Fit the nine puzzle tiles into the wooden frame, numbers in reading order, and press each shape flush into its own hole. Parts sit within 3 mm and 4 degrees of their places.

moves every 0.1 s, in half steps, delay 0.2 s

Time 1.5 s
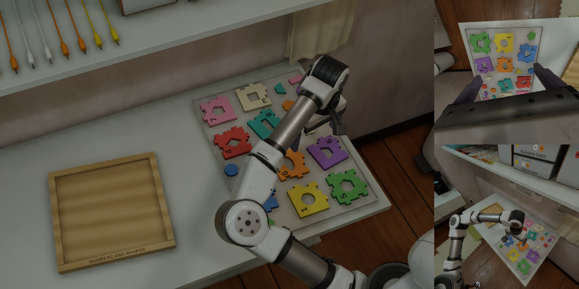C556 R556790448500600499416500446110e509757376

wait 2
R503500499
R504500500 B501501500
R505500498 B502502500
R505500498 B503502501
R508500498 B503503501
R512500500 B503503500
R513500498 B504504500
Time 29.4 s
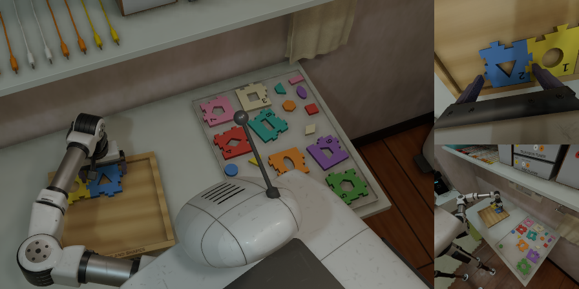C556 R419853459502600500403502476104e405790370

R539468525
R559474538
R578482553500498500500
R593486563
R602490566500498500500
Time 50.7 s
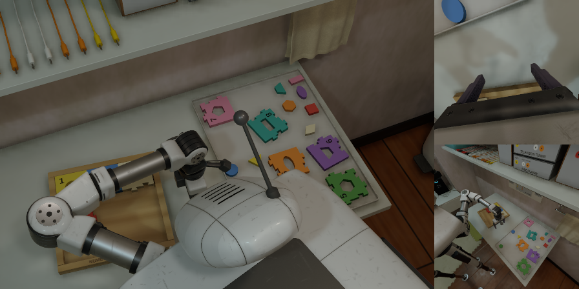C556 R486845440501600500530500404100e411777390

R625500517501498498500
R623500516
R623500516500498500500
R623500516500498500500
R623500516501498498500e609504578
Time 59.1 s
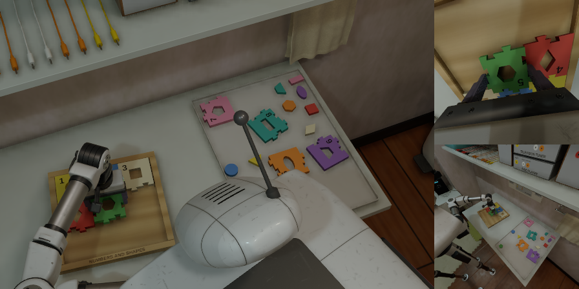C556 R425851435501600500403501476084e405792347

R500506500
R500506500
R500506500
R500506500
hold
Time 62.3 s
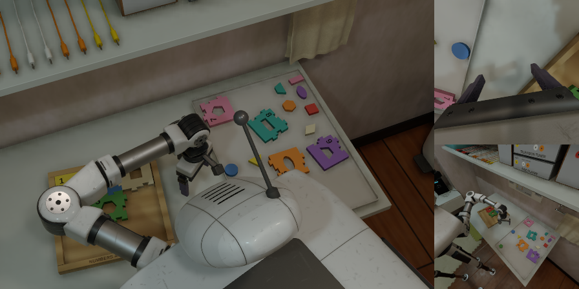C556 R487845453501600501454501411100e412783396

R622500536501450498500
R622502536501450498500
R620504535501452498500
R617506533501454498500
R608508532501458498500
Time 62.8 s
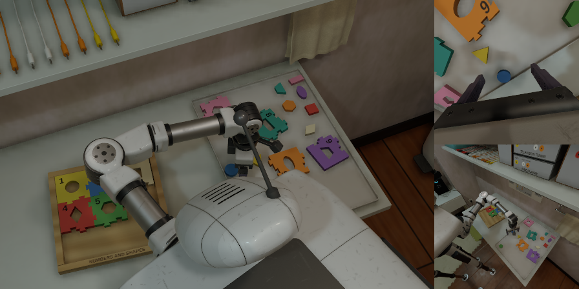C556 R520846463500600500498500400100e434780426

R593510529501464498500
R576512523500470500500
R554516516500478500500
R536518511501486498500
R516512508501492498500
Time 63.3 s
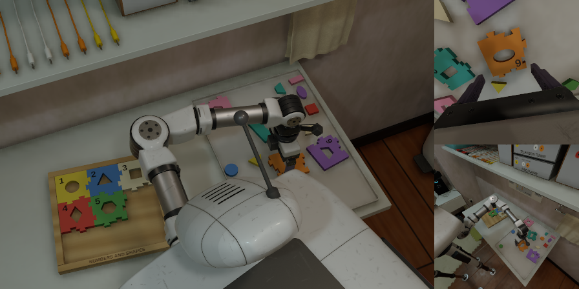C556 R546849470499600500532500405100e461781443

hold
R500500500
hold
R500502500
R501510498
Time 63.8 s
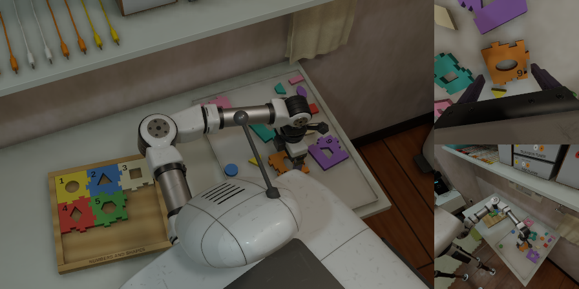C556 R548851471500600500536500407100e463782444

R501520498
R501526498
R500524500
R500518500
R500510500
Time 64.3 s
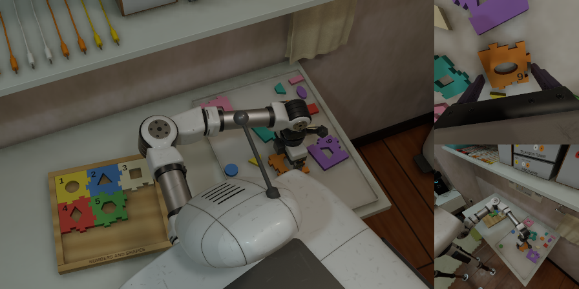C556 R548855471500600500536500407100e463783444

R500504500
R500502500
hold
hold
R500500500500500500497
hold
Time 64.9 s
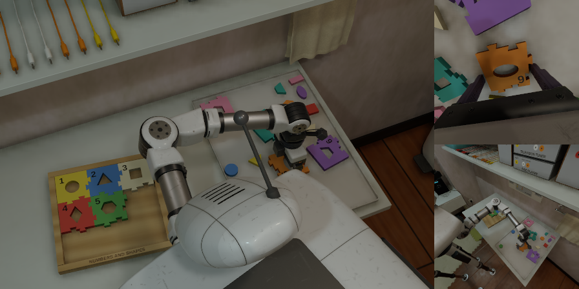C556 R548857471500600500536500407100e463785445

hold
R500500500500500500497
hold
R500500500500500500497
hold
R500500500500500500497
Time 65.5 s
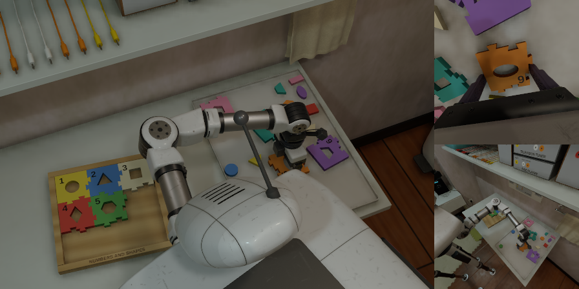C556 R548857471500600500536500407093e463785445

hold
hold
hold
R500500500500500500497
R500500500500500500496
R500500500500500500490
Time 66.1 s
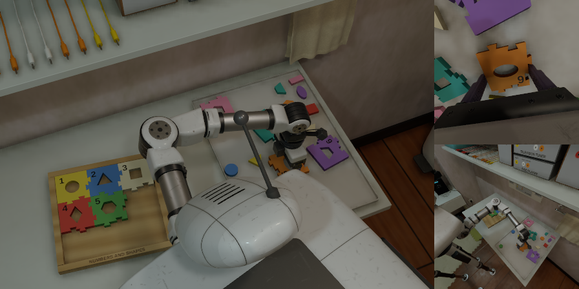C556 R548857471500600500536500407087e463785445

hold
R500500500500500500504
hold
hold
hold
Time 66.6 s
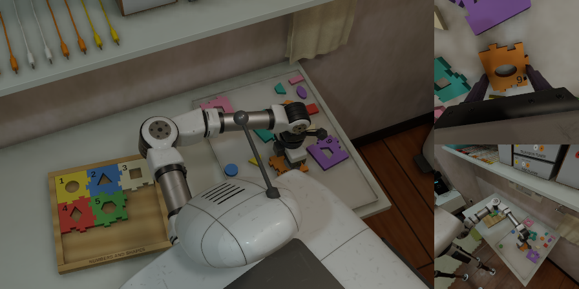C556 R548857471500600500536500407078e463785445

hold
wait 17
R500482500
R497464498500502500500
R477456492500512500500
R451458487500522500500
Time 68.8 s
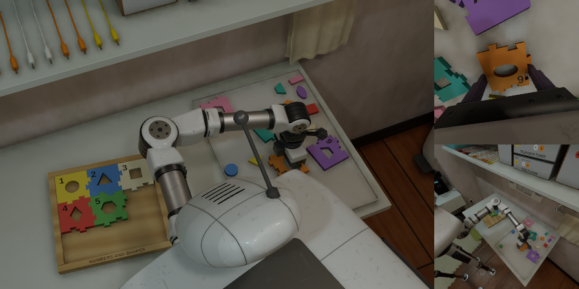C556 R548856471500600500536500407086e463784444

R425466480500534500500
R405478474499546502500
R391486470499552502500
R383492467499554502500
R381496466499556502500
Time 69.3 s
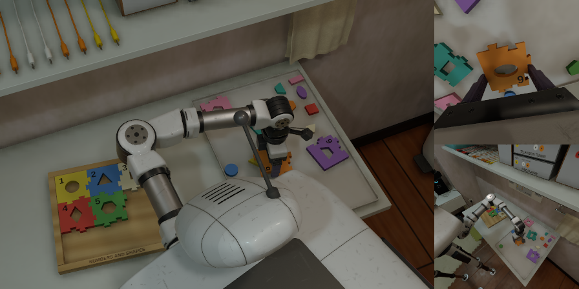C556 R533846467500600501512501401086e448779437

R381498466499556502500
R380498468499556502500
R380500468499556502500
R381502466499556502500
R381502466498558503500
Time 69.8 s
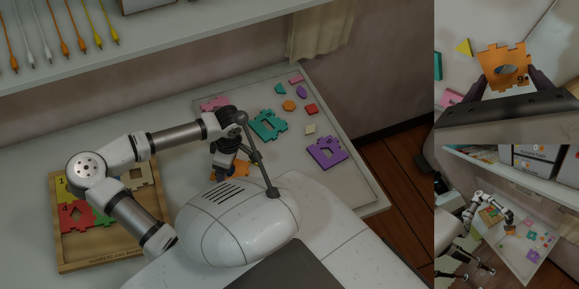C556 R499845457500600501456501410086e419781408

R380504468498558503500e450522389
R380506468497556501500
R388508468497552501500
R395508470499550502500
R412510474499544502500
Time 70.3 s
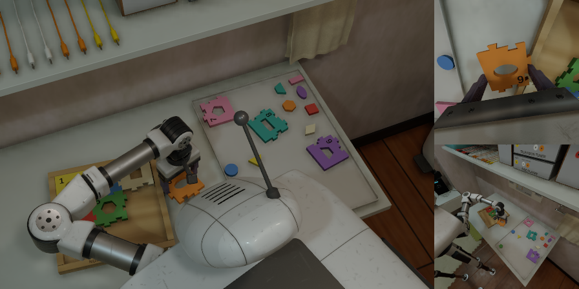C556 R470845449501600500420501440086e408785383

R428514479499534502500
R448518485499524502500
R466518490499516502500
R483512496500508500500
hold
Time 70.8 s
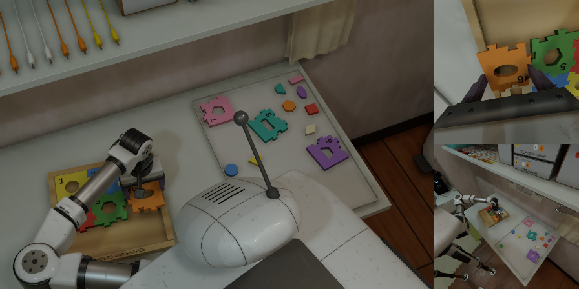C556 R448849443500600500404500472086e405789364

hold
hold
R498504499500502500500
R496510500501502498500
R497510501
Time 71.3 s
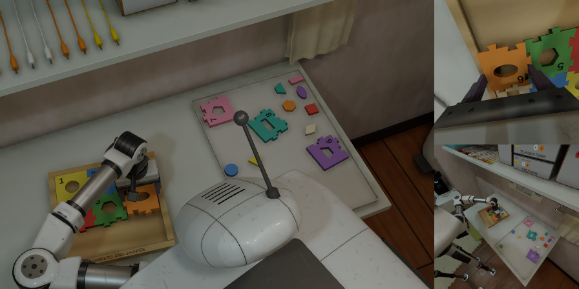C556 R446850442500600500403500476086e404790362

R500506500
R500504500
R500506500
R500506500
hold
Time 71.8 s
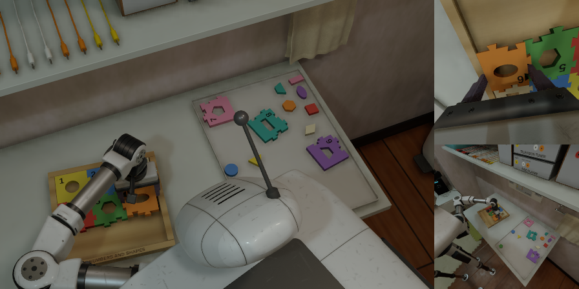C556 R446852442501600500403501476086e404791362

R500502500
hold
hold
hold
R502500501
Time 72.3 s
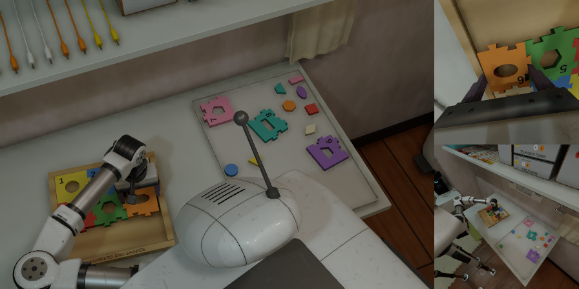C556 R446853442501600500403501476086e404792362

hold
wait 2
R500500500498500499510
hold
R500500500500500500500
hold
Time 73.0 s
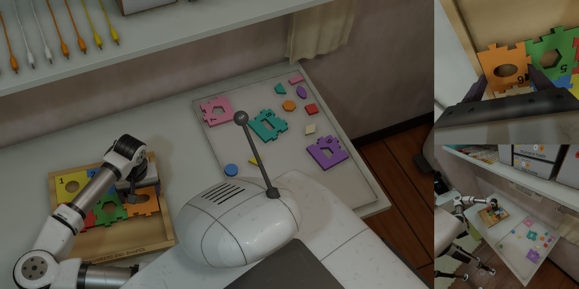C556 R446853442502600500403502476086e404792362

hold
hold
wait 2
R500484500501500503500
R500472500
R500478500501500503500
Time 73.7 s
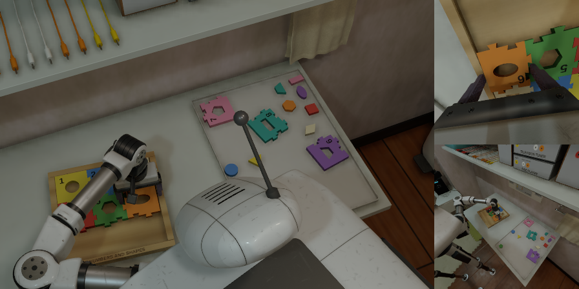C556 R446853442501600500403501476096e404791362

hold
hold
hold
R501500503500500500460
R498500506
R499500509
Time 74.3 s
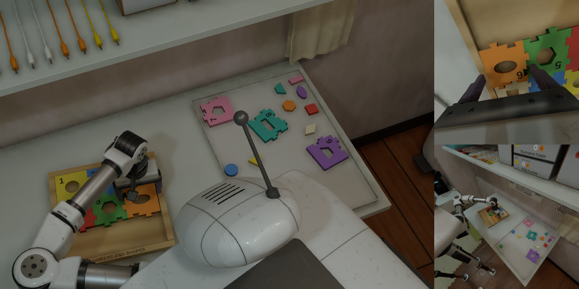C556 R446849442500600500403500476096e404789362

R499500509
R498500511
R498500511
R500502507
R500502504
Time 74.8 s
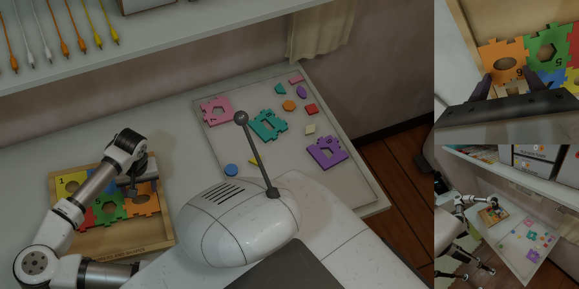C556 R446849445500600500403500476061e405789364

R501506503
R500510500
R500510500
R500506500
hold
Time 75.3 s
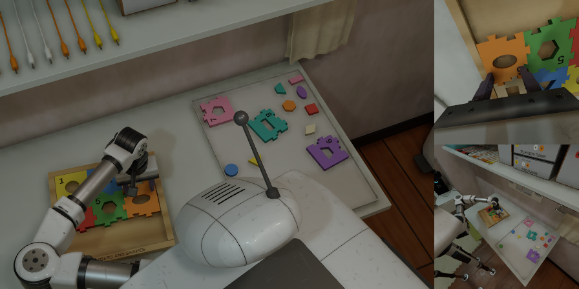C556 R446850446500600500403500476056e405790365

hold
R501502498
R503504499
R503506499
R502510501
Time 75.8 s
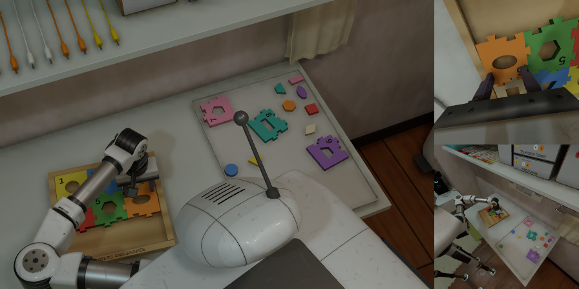C556 R446851446499600500403500476056e405790365

R499512502
R496510502
R499506502
R499504502
hold
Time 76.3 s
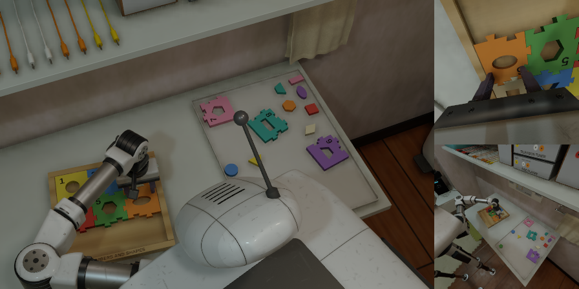C556 R446853446500600500403500476056e405791366

hold
hold
R504484505500496500540
R512468515500490500540
R527464536500478500540
R543472559500462500540
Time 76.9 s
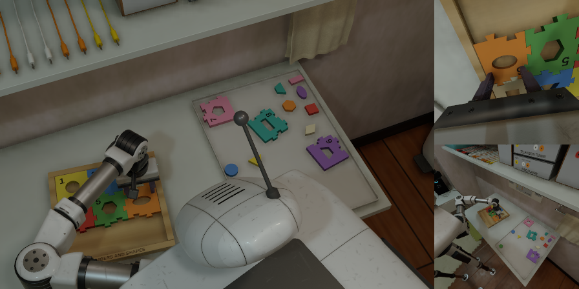C556 R446853446500600500403500475056e405791366

R558480580502448501537
R571486593503438499500e529494614
R577490602501434498500
R577494605501430498500
R578498608503430499500
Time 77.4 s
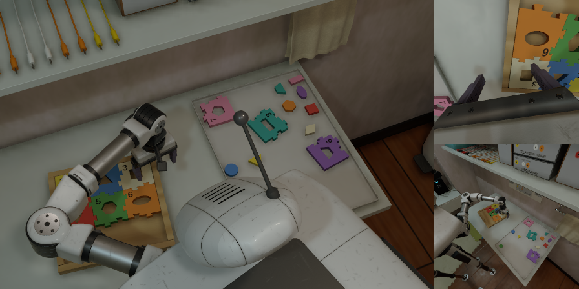C556 R458846463499600500419500441100e409786388

R578500608503430499500
R578500608503430499500
R577502605503430499500
R574504603503432499500
R570508598503436499500
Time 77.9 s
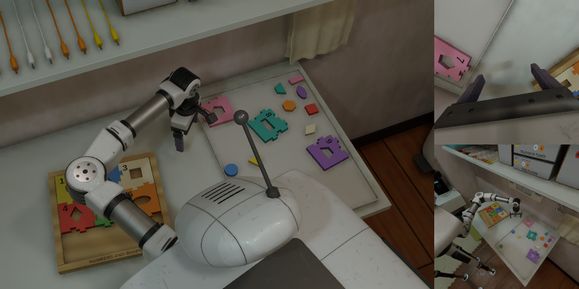C556 R479845492500600499472499404100e426785419

R562510585503444499500
R550514570503454499500
R534520551503468499500
R520522532503480499500
R507516514502490501500
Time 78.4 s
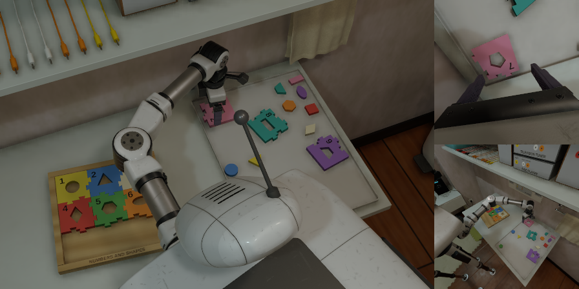C556 R498848517500600500529500404100e453787440

R501506506
hold
hold
hold
hold
R498514499501500498500
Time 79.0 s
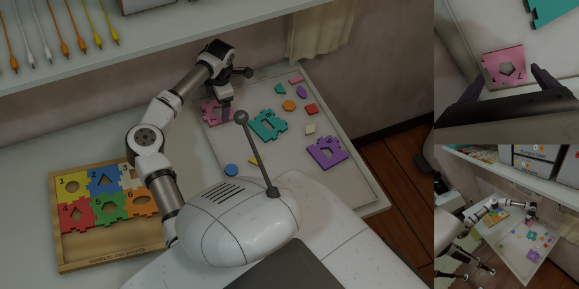C556 R500851520499600500535501406100e455788441

R498526499499500497500
R500530500
R502524501
R500518500
R500512500
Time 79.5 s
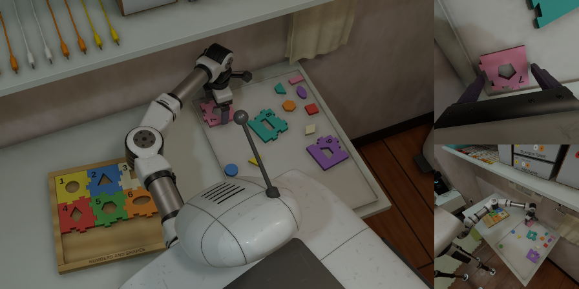C556 R499856520500600500535500406100e454790441

hold
hold
hold
R500500500500500500497
R500500500500500500496
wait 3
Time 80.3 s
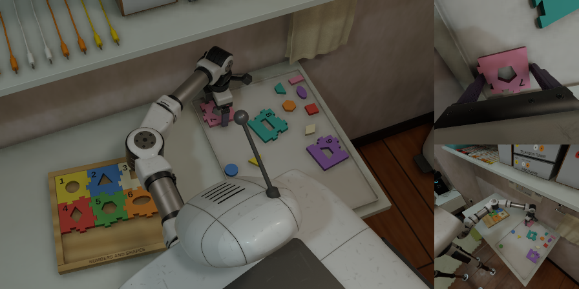C556 R499858519500600500535500406100e454792441

R500500500500500500497
hold
R500500500500500500497
hold
R500500500500500500497
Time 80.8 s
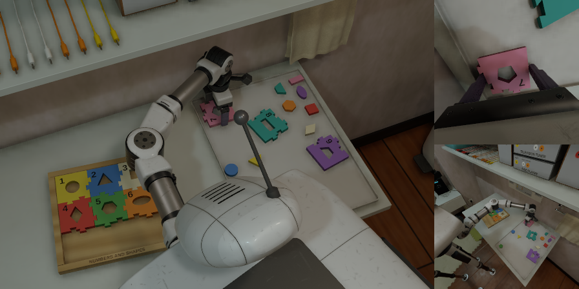C556 R499858519500600500535500406090e454792441

hold
hold
R500480500
R496462495
R480454475500510500500
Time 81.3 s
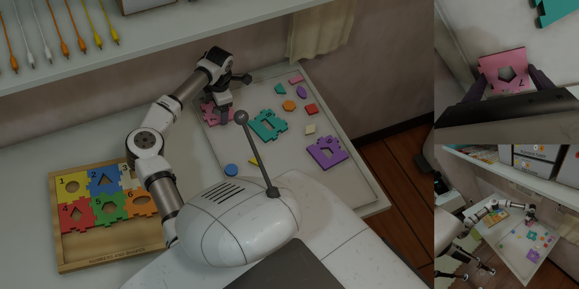C556 R499857519500600500535500406087e454792441

R459462452500520500500
R440470430500530500500
R428478413500538500500
R421486401499542502500e402494415
R416492398499544502500
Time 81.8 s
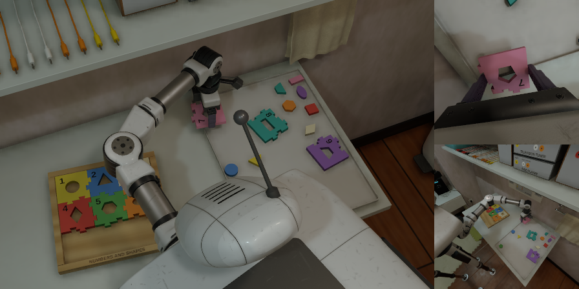C556 R490847508500600501519501402087e443786434

R416496398497544501500
R415498395497544501500
R415500395497546501500
R415500395497546501500
R417502396497544501500
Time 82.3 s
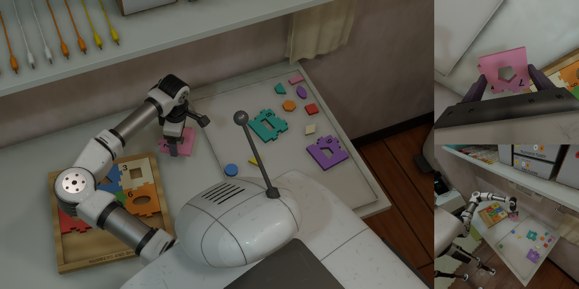C556 R468845481500600501478501402087e419785409

R417502396497544501500
R414502397497544501500
R414502397497544501500
R417504396498544499500
R417504396500544500500e499520366
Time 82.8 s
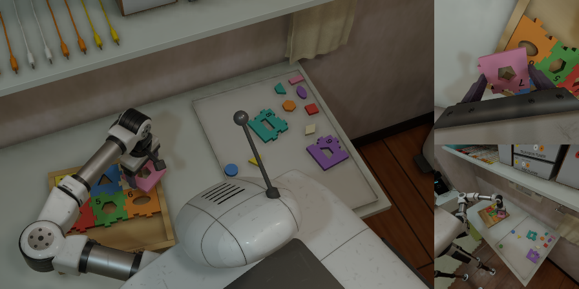C556 R444845451500600500438500422087e405786369

R417504396499544502500
R416506398497544501500
R419508400497542501500
R425510406497540501500
R436512418499536502500
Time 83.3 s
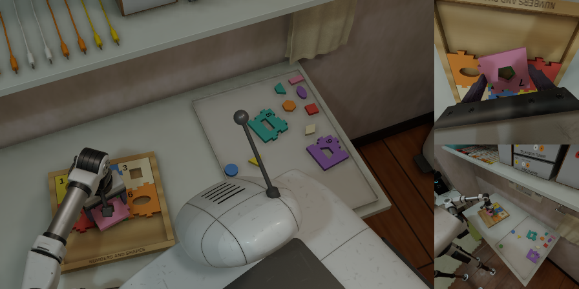C556 R424846426501600501414501449087e407789340

R447514435500530500500
R461516453500520500500
R473518468497514501500
R486512484
R496504495
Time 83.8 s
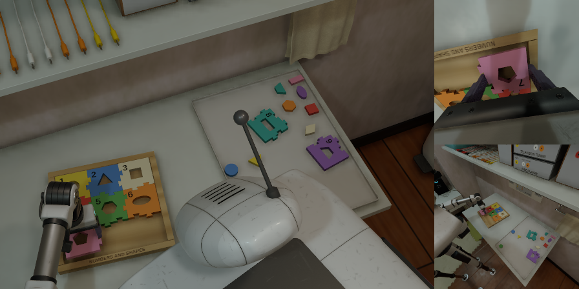C556 R410850409501600501403501474087e415792319

hold
hold
R501502503
R502506504501500498500
R503506502
R502506501
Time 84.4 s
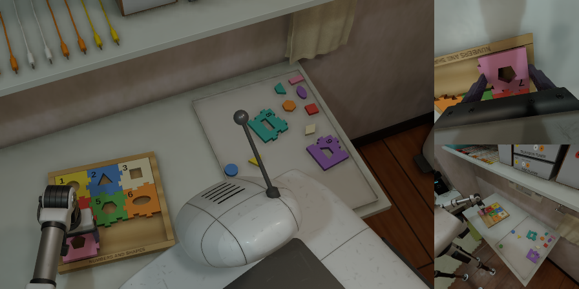C556 R409851408500600500403500476087e415793318

R500506500
R500506500
R500504500
hold
R500502500
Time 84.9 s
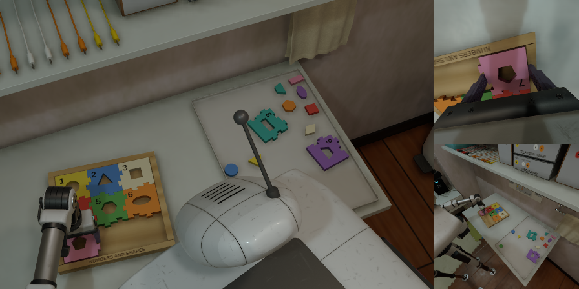C556 R409853408501600500403501476087e415794318

hold
hold
hold
R500500500500500500508
hold
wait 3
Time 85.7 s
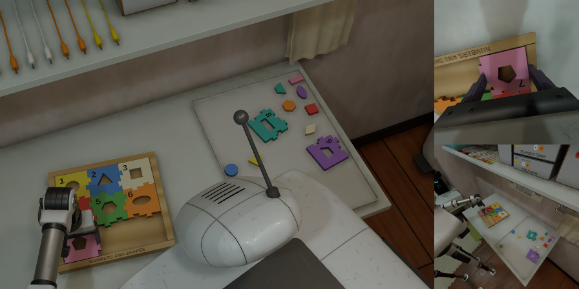C556 R409853408501600500403501476087e415794318

hold
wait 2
R500484500
R500470500501500503500
R500476500
hold
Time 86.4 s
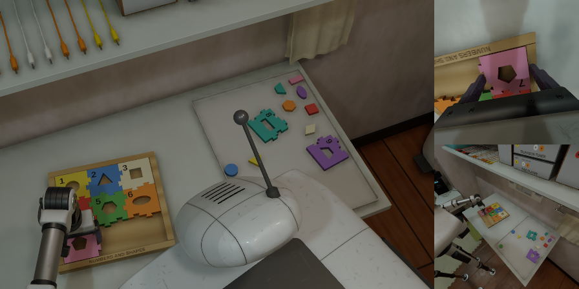C556 R409852408501600500403501476095e415793318

hold
hold
R500500504500500500461
R498500511
R497500515
